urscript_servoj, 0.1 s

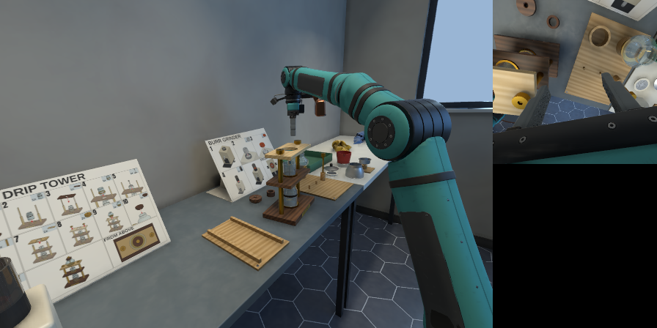R joints 43 21 58 0 102 116, 639 -530 285, 0 1 -100, 37 -93 -1, 76. Camera 263 397 443, 54 -79 -29, -83 -55 -6
servoj([0.7440, 0.3633, 1.0060, 0.0064, 1.7738, 2.0214])
rq_move(78)

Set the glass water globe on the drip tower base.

servoj([0.7869, 0.4587, 0.9279, -0.0017, 1.7530, 1.9692])
